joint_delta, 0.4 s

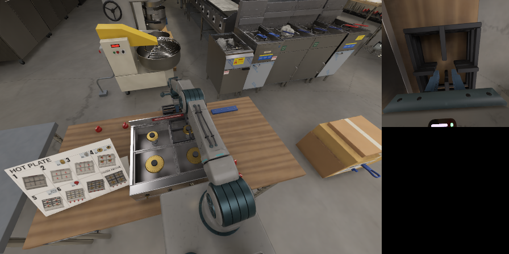R joints -2 76 5 41 -6 62 -84, 766 45 97, 0 0 -100, 100 0 0, 30. Torso joints 604. Base. Head -14 52. Camera -3 132 849, 60 -15 -78, -24 -97 0

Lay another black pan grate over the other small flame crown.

R499516500491499492500500 B500500500 E499500
